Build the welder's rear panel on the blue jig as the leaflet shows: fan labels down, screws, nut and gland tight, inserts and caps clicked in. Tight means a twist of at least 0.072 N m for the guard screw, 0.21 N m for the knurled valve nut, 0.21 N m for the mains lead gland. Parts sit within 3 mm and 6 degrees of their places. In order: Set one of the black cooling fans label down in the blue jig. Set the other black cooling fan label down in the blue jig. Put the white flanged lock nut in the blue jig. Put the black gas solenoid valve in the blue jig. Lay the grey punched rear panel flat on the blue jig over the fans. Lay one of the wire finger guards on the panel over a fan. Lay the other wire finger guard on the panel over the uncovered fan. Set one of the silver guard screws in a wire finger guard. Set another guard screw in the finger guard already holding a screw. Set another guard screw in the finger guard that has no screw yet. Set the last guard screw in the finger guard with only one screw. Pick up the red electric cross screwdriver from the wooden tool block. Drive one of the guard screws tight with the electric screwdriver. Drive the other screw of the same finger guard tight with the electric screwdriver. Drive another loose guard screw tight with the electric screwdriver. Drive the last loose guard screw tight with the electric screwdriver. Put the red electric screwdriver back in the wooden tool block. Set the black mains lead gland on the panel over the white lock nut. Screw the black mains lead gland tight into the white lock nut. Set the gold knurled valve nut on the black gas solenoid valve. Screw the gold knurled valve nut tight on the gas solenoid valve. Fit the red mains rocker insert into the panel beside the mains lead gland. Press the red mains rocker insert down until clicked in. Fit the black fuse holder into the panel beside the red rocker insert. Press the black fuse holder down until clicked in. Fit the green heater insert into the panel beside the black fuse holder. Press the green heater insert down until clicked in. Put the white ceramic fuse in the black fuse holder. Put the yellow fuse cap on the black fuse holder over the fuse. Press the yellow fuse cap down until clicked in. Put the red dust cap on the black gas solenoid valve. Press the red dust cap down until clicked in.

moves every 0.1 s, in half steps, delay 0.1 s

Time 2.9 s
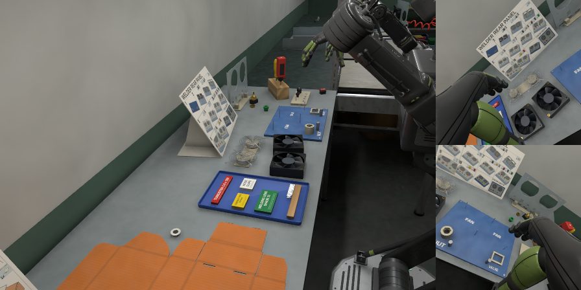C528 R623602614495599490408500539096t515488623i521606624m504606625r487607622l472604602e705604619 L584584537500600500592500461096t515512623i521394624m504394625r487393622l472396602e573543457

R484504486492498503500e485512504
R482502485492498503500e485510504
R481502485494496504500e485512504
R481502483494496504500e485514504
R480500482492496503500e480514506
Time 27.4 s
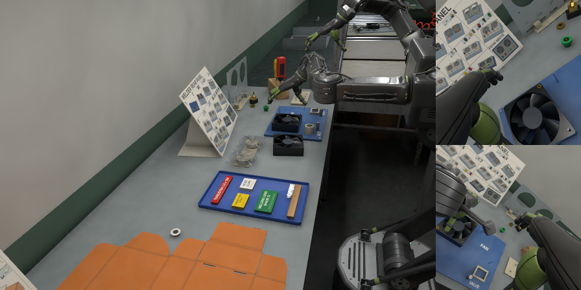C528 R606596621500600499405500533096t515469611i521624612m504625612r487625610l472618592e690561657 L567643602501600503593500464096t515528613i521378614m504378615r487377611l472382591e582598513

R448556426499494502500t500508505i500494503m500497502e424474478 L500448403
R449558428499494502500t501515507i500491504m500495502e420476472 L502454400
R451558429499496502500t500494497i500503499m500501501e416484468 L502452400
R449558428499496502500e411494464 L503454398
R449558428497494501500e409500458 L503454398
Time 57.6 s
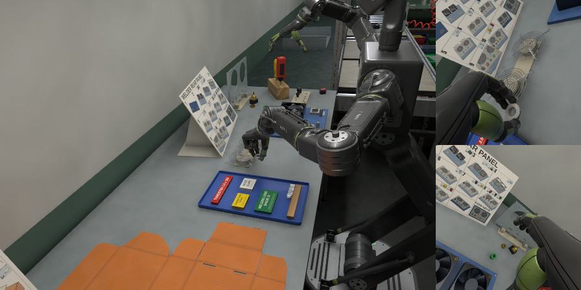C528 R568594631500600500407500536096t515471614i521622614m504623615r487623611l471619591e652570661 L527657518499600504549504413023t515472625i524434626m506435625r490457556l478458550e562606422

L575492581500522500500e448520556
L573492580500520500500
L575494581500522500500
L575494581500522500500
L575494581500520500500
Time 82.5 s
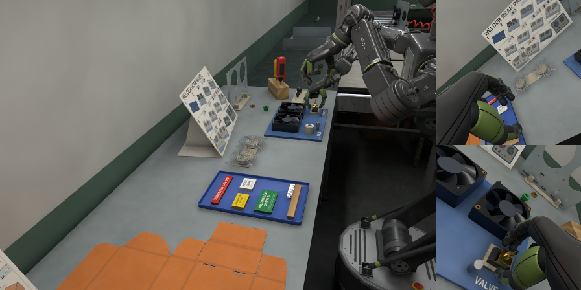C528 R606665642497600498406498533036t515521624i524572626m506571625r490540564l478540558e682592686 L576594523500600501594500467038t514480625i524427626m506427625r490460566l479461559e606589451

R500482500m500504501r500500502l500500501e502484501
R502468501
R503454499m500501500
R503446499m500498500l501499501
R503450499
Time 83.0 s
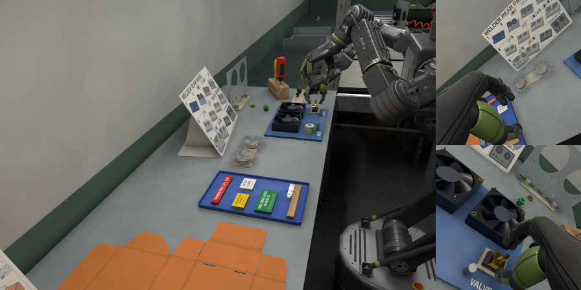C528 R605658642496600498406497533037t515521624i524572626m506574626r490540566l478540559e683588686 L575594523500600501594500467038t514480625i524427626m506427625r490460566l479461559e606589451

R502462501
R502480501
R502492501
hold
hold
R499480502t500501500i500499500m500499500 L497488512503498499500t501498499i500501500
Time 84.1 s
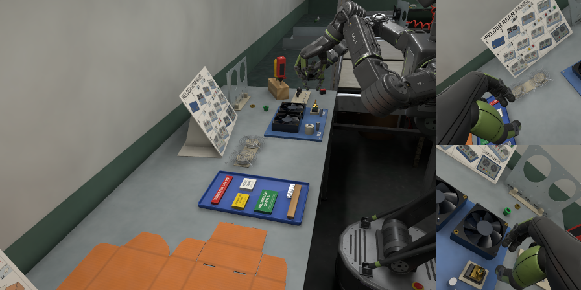C528 R601641648495600495407497537029t516525624i524570625m506570625r490540566l479539559e688582686 L571592534502600508596500472031t515475624i524430626m506429625r490460566l479461559e600586459

R439460580486512507500t499495501i500502501m500502501 L462516597519488498500t500502500
R440460578486512507500 L463516595519488498500
R441462576486512507500e478490494 L464516593519488498500
R442462579485514509500e470490493 L463516595519488498500
R446458581485514509500e470494493 L463516595520488500500
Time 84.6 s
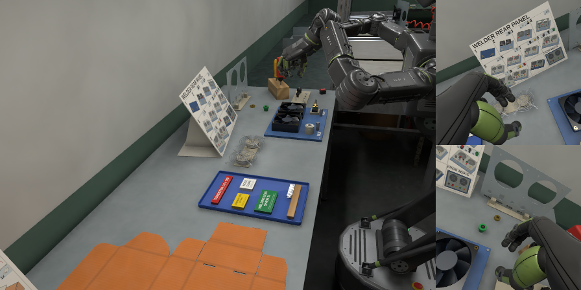C528 R585631669489598482411498546032t515523624i524570626m506570625r490540566l479539560e686581685 L561597561504597525598500483032t515476624i524430626m506430625r490460566l479461559e590588478

R450456585484516510500e470498493 L463516595520488500500
R458454586483516512500 L463516595520488500500
R466450588483518512500 L463516595520488500500
R474448589483518514500 L465516596521488503500e494512576
R480446588483518514500 L463516595521486503500e498512576
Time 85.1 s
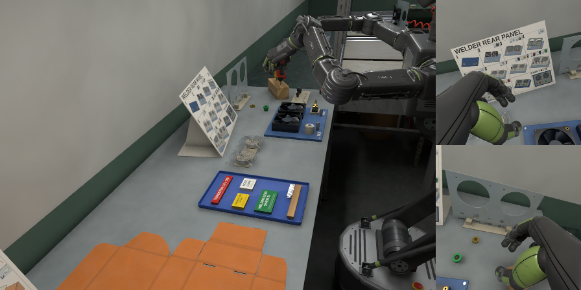C528 R572620692476592469419499559032t515523624i524570626m506570625r490540566l479539560e679581684 L550602589503591541600500493032t515477624i524430626m506430625r490460566l479461559e585592498

R486448584483518514500 L462516593521486503500e502508578
R487448576485518513500 L462514593521488503500e505512581
R491464558489514510500 L464516589519488502500e510514584
R495476535492510507500 L467514582517490501500e514510581
R499486517 L476508562514492502500
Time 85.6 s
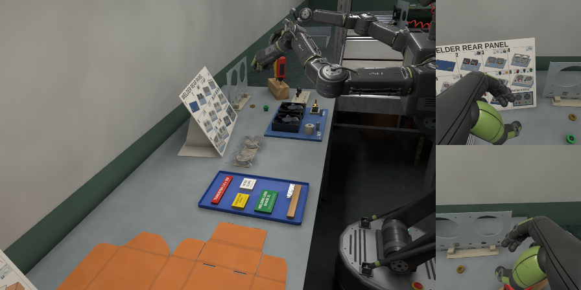C528 R567607713461583461429500570032t515523624i524570626m506570625r490540566l479539560e671580681 L540607616497583556600501505032t515477624i524430626m506430625r490460566l479461559e586594519

L485502537510494502500
L493500515506496501500
L497498501
hold
hold
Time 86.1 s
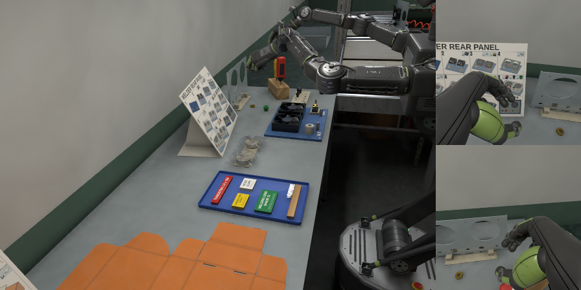C528 R567606716459582460430500572032t515523624i524570626m506570625r490540566l479539560e669580680 L536608626494578562600500509032t515477624i524430626m506430625r490460566l479461559e588595528

hold
hold
R502496495
R503496493
hold
hold
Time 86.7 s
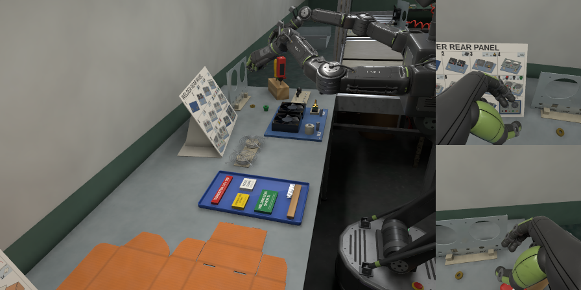C528 R567606715459582460431500572032t515523624i524570626m506570625r490540566l479539560e669580680 L535608626494578562600500509032t515477624i524430626m506430625r490460566l479461559e589595528

hold
B503499500
B510497500
B521493500
R496502500 L496502500 B531489499
B540487499
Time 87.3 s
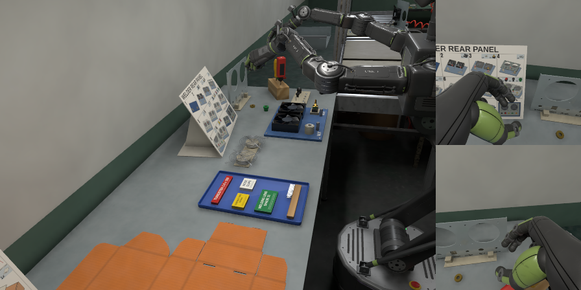C528 R564605717458582461431499572032t515523624i524570626m506570625r490540566l479539560e665581683 L533608628494578562600501510032t515477624i524430626m506430625r490460566l479461559e585595531

B546485499
B548484500
B547484500
B543486499
B536488499
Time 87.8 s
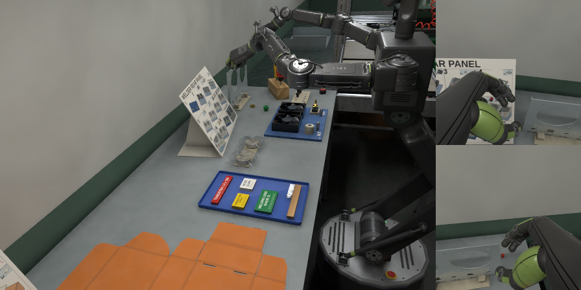C528 R543606734459582460431500572032t515523624i524570626m506570625r490540566l479539560e646580698 L512609644494579562600500509032t515477624i524430626m506430625r490460566l479461559e565595546

B527491499
B517495500
hold
hold
hold
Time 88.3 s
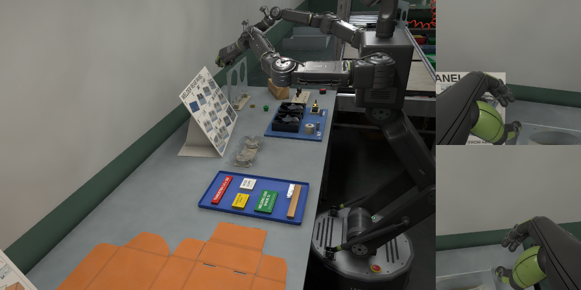C528 R533606742459582460431500572032t515523624i524570626m506570625r490540566l479539560e637580707 L501609653494578562600500509032t515477624i524430626m506430625r490460566l479461559e554595554

hold
hold
hold
hold
hold
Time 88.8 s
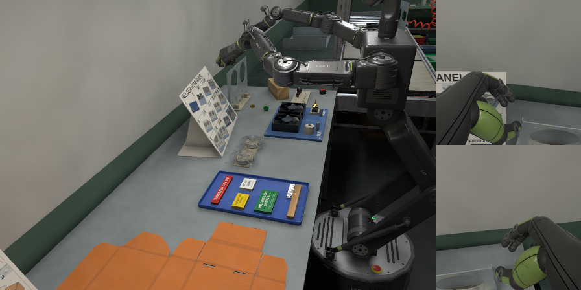C528 R534606742459582460431500572032t515523624i524570626m506570625r490540566l479539560e636581706 L502608652494578562600500509032t515477624i524430626m506430625r490460566l479461559e555595555

hold
hold
R502512496 L502508496
R500530496 L503518499
R502550495 L503530499
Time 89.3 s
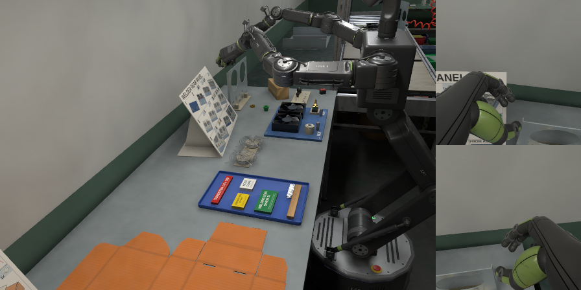C528 R534606741458582460431500572032t515523624i524570626m506570625r490540566l479539560e636581706 L502609652494578562600500509032t515477624i524430626m506430625r490460566l479461559e555596554

R502562495 L503538497
R505572494497500501500 L504548495
R503574493 L503550497501500498500
R502572495 L503548497
R501566494e496528500 L503540497
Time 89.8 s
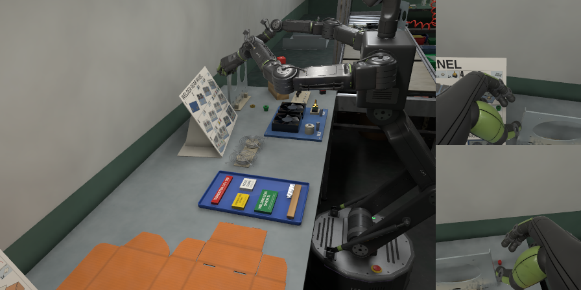C528 R534624741459582460431501572032t515523624i524570626m506570625r490540566l479539560e639589708 L502620652495578562600500509032t515477624i524430626m506430625r490460566l479461559e555602553

R501552494e492520498 L503530497
R502534495e495512498 L503520497
R502516495
L502498496
L502498496
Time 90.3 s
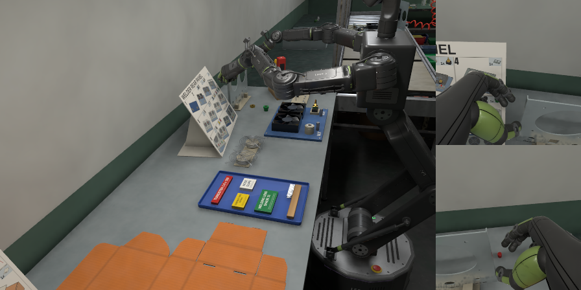C528 R534637741458582460431500572032t515523624i524570626m506570625r490540566l479539560e639593709 L503628652495578562600499509032t515477624i524430626m506430625r490460566l479461559e555607552

hold
R502498495 L501500498
R498508490 L500510504
R494518484499500497500 L501520512501500498500
R489526480 L503526517
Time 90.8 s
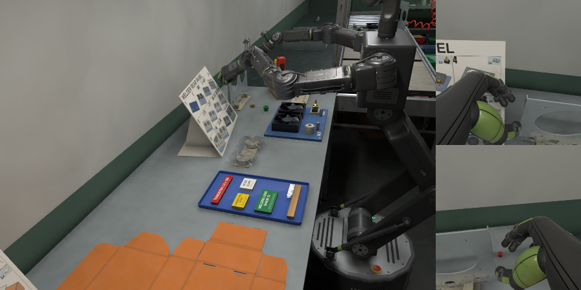C528 R533638740459582460431501572032t515523624i524570626m506570625r490540566l479539560e639594709 L503630653495578562600499509032t515477624i524430626m506430625r490460566l479461559e555607553

R487526481 L502526519
R489526482 L501524518
R490524482 L501522516e508500526
R492520483 L500518513
R493514486 L500512509
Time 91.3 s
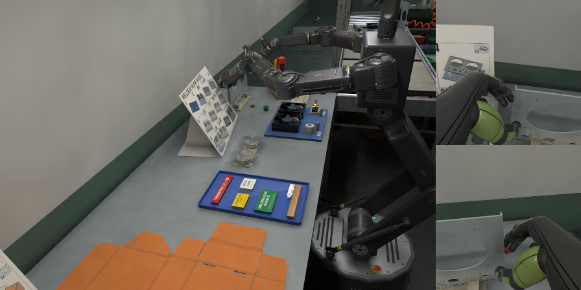C528 R530646736460582459431502572032t515523624i524570626m506570625r490540566l479539560e636597707 L503637659496578562600498509032t515477624i524430626m506430625r490460566l479461559e557609558

R497506492 L500506504
hold
L503498497
hold
hold
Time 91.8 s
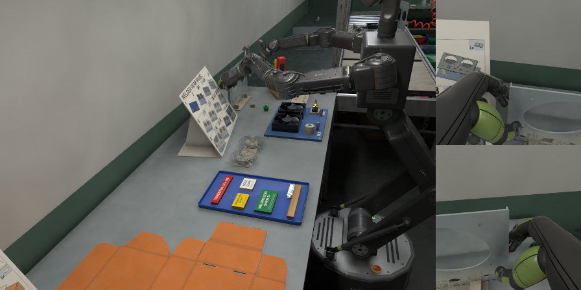C528 R529648735460582459431501572032t515523624i524570626m506570625r490540566l479539560e635598707 L502639660495578562600498509032t515477624i524430626m506430625r490460566l479461559e558610560

hold
Rt500505500i500494500m500495500 Lt500495500i500505500m500504500
hold
Rt500505500i500493500m500495500 Li500506500m500504500
Rt500504500i500493500m500495500 Lt500496500i500506500m500504500
Rt500504500i500494500m500495500 Lt500496500i500506500m500504500
Rt500504500i500493499m500495500 Li500506500m500504500
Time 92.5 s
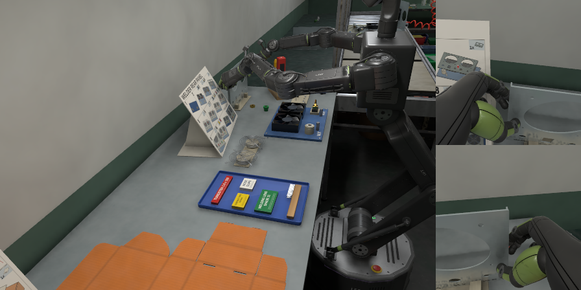C528 R529648735459582459431501572019t515529624i524562626m506564625r490540566l479539560e635598707 L502639660495578562600498509021t515471624i524436626m506434625r490460566l479461559e558610560

Rt500504500i500493499m500495500 Lt500496500i500506500m500504500
Rt500504500i500494500m500495500 Lt500496500i500506500m500504500
Rt500504500i500495500m500500499 Lt500496500i500506500m500504500
Rt500501499i500500499m500499499 Lt500501500i500506499m500502500
Rt502518494i498492496m499491496r500500498l500500498 Lt501486495i498507497m500506497r500500499l500500499
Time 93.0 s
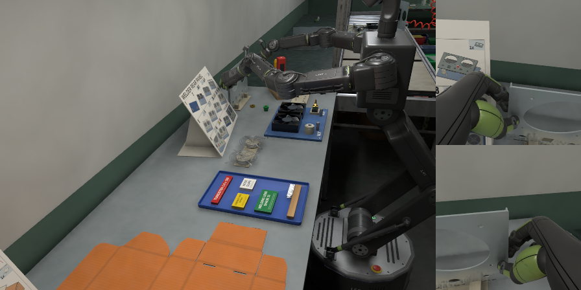C528 R529648735459582459431501572008t515533625i524554626m506559626r490540566l479539560e635598707 L502639660495578562600498509009t515467625i524445626m506440625r490460566l479461559e558610560

Rt504531486i496486493m499484493r500500497l501500497 Lt503472488i497512494m500512494r500500497l501500497
Rt504531486i496486494m499485493 Lt504466484i496513493m499514492
Rt505532484m499483491r500500497l501501497 Lt505469485i497512494m499513493r500500497l501499497
Rt506535481i496484492m499481489r500500497 Lm499514493r500500497l501499497
Rt507538478i497481490m499479488r500500497l501500498 Lt506466483i497514494m500516492
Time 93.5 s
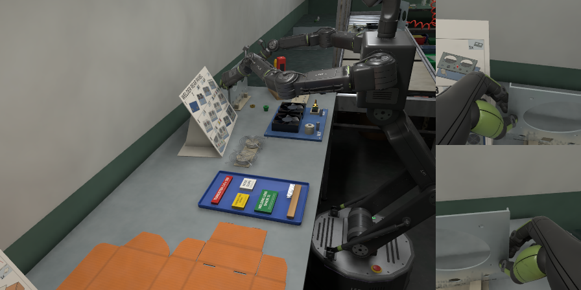C528 R529648735460582460431501572003t514536623i522552625m506558625r490540563l479539557e635598707 L503639660496578562600498509004t514464623i522449624m505442624r490460563l479461556e558610560

Rt508540476m499478487r500500497l500500498 Lt507463479i496516492m499519490r500500497l500500498
Ri495486493m501477487l500500498 Lt508459476i496519490m499520489l500500498
Ri496485492r500500497l500500498 Li498522488r500499497l500500498
R503488499 L501486498i496520490l500499498
R503472499m500477486r500501498l500501498 L500470496i495517492
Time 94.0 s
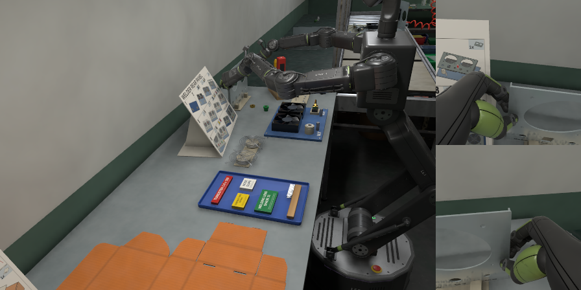C528 R529647735460582460430501572001t513537623i523550624m505558625r490540559l479540553e635598707 L503639660496578562600498509003t515463623i524450624m507442624r491459558l479460553e558610560

R503452499 L500452496i496516492r499499499
R503438497 L501438494
R509432491499500497500i495486493r499501499l500501499 L506434487501498498500r499499499l500499499
R518432480497500492500 L513434477498498490500i497518490r500499499
R528440467494500484500e506456501 L521444463495498482500
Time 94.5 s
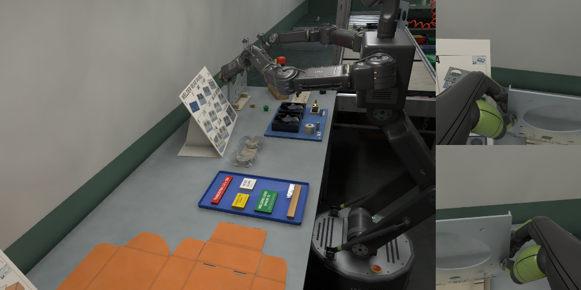C528 R529638734461583459430503572001t513537623i524548623m506559625r490541557l478541551e636593707 L503629660496579562600497509003t513464623i522450624m506441624r490458557l478459551e558605561

R540452455491502476500m499476485r500502499 L529456452494500475500
R546460446488502473500 L532466444491500472500t510459475i497515492m499521488
R547466445487502470500 L535470443490498469500e492472479
R546468446487500470500 L535472443490498469500
R546468446487500470500 L535472443490500469500
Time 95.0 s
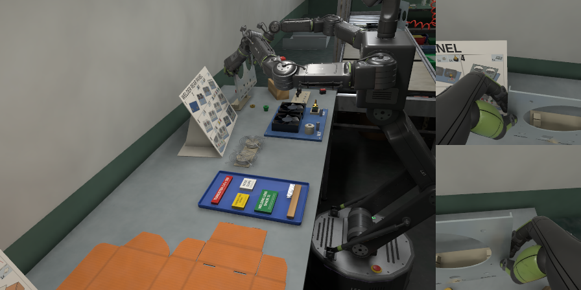C528 R539628722479586453433523571001t513537623i522549623m506559626r490543556l478541551e640582708 L511619649514582555597477510003t513464623i522451623m506441624r490457556l478458551e555598555

R546468446487500470500 L535474443490500469500
R547468445486502469500 L536474441490498469500
R547470445486502469500 L536478441491498467500
R546474446487502470500t510539476m499475484e490490493 L537482442491498467500e494480480
R546478446487500470500e489478491 L537486442490498469500t510459475i497514493m498522487e495472472
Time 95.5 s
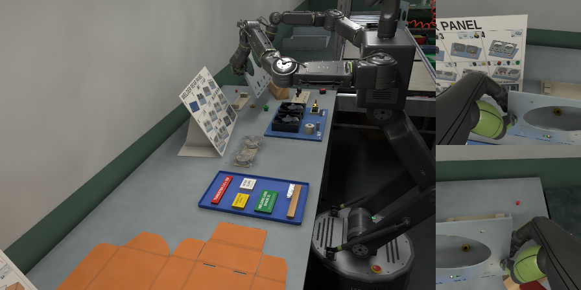C528 R551621707502583444443548567001t513538623i522549623m506559626r490543556l478541551e640576707 L521614635537580547587452513003t513463623i522451623m506441624r490457556l478458551e553594550

R547482445487500470500 L536488441490498469500e494470471
R547484445488502468500 L536492441490500469500e496484470
R547490445488502468500 L538496440490500469500e495492472
R547492445488502468500 L540502441489498466500i497517492e497488463
R547494445488502468500 L538504440488498468500e498486462
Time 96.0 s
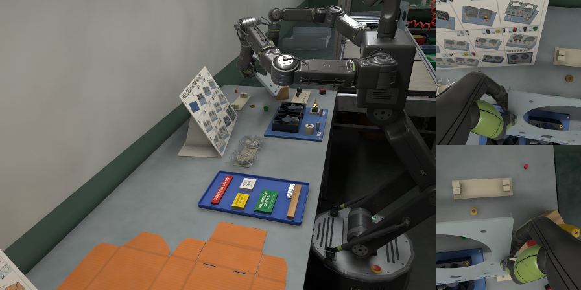C528 R563618692524573435459568561001t512538623i522549623m505559626r490543556l478541551e639572705 L532612621559571539571432518003t513463623i522449624m507441624r490457556l478458551e552590541

R547496445486502467500 L540506441490498469500e498488462
R547498445488502468500 L540508441490498469500i496514492m498523486e499486458
R548498443488502468500t512539476i497487493m499474483 L543508440488498468500e500484456
R548498443487502470500 L543506440488498468500e502486457
R547500445487502470500 L542510442488500468500t511459475i496513494e505486460
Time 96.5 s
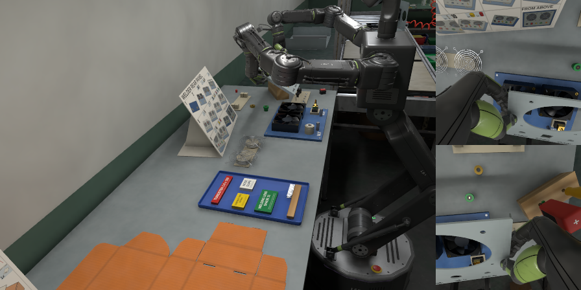C528 R576618677542556429480582553001t513538623i523549623m505559625r490543556l478541551e637571704 L543614607576556533550417526002t513463623i523451623m506441624r490457556l478458551e551586530

R548500443488500468500 L544512443489500466500e505490460
R548496443488500468500 L546508442490498469500i496511495e503498460
R548498443488502468500 L546510442488498468500i494508496e503512460
R543500449489502471500 L542510447489500471500e503516469
R535496457491502476500 L535506457491500476500t512460475i495511494m499525485e504518473
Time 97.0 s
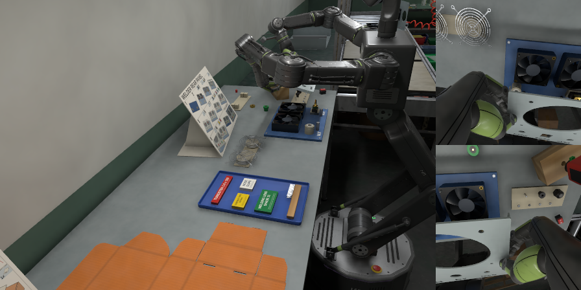C528 R588618663554535424504590544001t514538623i524548623m507560625r490543556l478541551e636573704 L555617592589536528525410535001t513462623i525452623m506440625r490457556l478458551e552585518

R526498472494502484500 L524504471494498484500t512460476i496515493e501516483
R513496486497502492500 L513498486e501504494
Rt510538477i495488494m498473483 Li494511495
hold
L501494498498498499500i495513493
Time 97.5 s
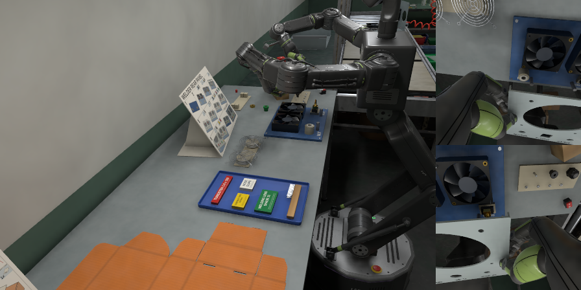C528 R593618656558525422515591540001t514538623i525548623m507560625r490543556l478541551e635574704 L560618586593526526514409538002t514462623i525451624m506440625r490457556l478458551e553588513

L502498496
R503504497t511539476m498472482 L502506496
R503518499 L501520498t513460476i498519491
R503538499 L501538498
R503556499 L501556498498498499500
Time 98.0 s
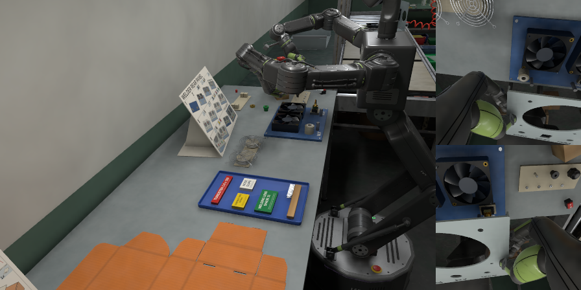C528 R593620656558525422515591539001t514538623i526548623m507559625r490543556l478541551e635575704 L560620586593526526514409538003t513462623i521448625m505440625r490457556l478458551e553589513

R501568498 L501570498t512460475i496514493
R501574498 L501576498
R501572498e483528499 L503574499
R503570499498502499500e484524497 L503570499
R503558499 L501558498
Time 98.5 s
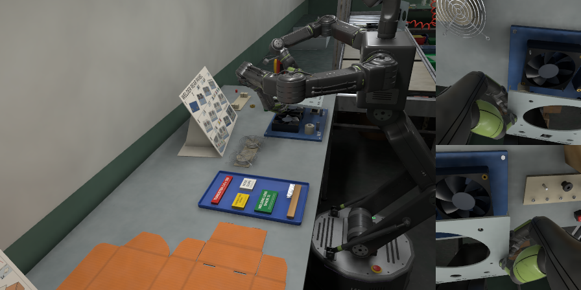C528 R593638657558524422515591540001t515538623i526548623m507560625r490543556l478541551e632583705 L560639586593525526513409539003t514462623i522449624m506440625r490457556l478458551e553598514

R503542497 L501544498497498501500
R502522496t511539476m497472481 L501524498
R501508498
R501498498
hold
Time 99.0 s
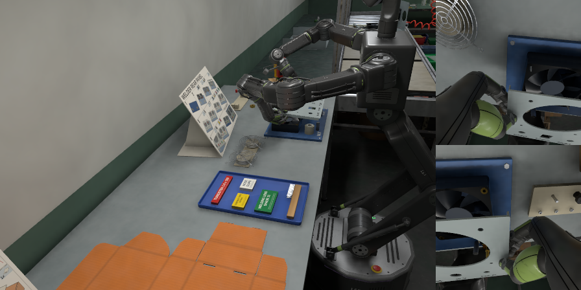C528 R593649657558524422515591539001t515538623i526548623m507559625r490543556l478541551e631587704 L560650587593525526514409539003t513462623i522449624m506440625r490457556l478458551e553602514

hold
R503504499501504498500 L503504499496498498500
R503514499498502495500 L503512499495498496500
R503520499497502492500 L503518499496498494500
R501520498497502492500 L503518499496498494500t513460476m499526484
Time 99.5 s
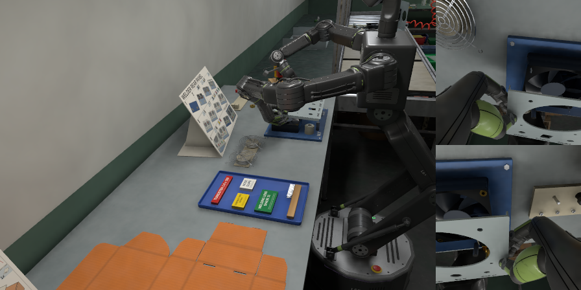C528 R593651657558522422517591538001t515538623i526548623m507559625r490543556l478541551e630588704 L560651587594524526512409540003t513462623i522449624m506440625r490457556l478458551e553603515

R501520498496502494500 L503520499494498495500
R501522498498502495500 L503520499495498496500
R503522499499502497500t512539475 L503522499497498497500
R503522499 L503522499
R501518498 L503518499
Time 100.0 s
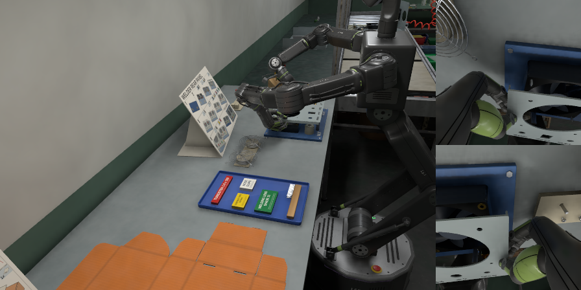C528 R593658657559517421521591535001t515538623i526548623m507559625r490543556l478541551e627593703 L560658587595520525508410542003t513462623i522449624m505440625r490457556l478458551e553607518

R502514496 L503514497497498501500
hold
L503500499
R501496498
Ri493487493m497471480
hold
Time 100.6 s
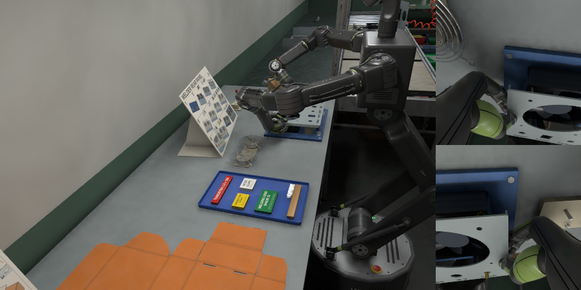C528 R593661657558517421521591535001t515538623i526548623m507559625r490543556l478541551e627595703 L560661587594521525508410543003t513462623i522449624m505440625r490457556l478458551e553609518

R503498499 L500496500
Ri495487494 L499494502499500502500
hold
L500496500497498501500
hold
